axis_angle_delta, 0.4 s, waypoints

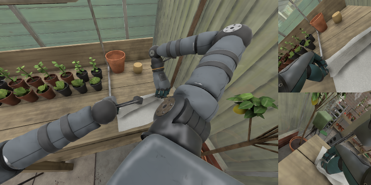R 158 -422 55, 0 0 -100, -80 60 0, 0, tips 16 43 122, 20 58 125, 4 57 125, -13 53 122, -28 54 109. L 305 -196 55, 0 0 -100, -80 60 0, 0, tips 17 -43 122, 22 -57 125, 4 -57 124, -12 -53 122, -28 -55 109. Camera 93 -70 466, 33 -55 -77, -85 -52 0

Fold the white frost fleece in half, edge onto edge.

right position: 0.0 -0.1 1.4; thumb: 0.1 1.2 -0.4; index: 0.0 -1.1 -0.4; middle: 0.0 -0.5 -0.2; ring: 0.0 0.0 0.0; little: 0.0 0.1 0.0
left position: 0.4 -0.4 0.8; rotation: -0.40 -0.26 -0.88 0.1; thumb: 0.0 -1.2 -0.5; index: -0.1 1.0 -0.4; middle: 0.0 0.4 -0.2; ring: 0.0 0.0 0.0; little: 0.0 0.0 0.0
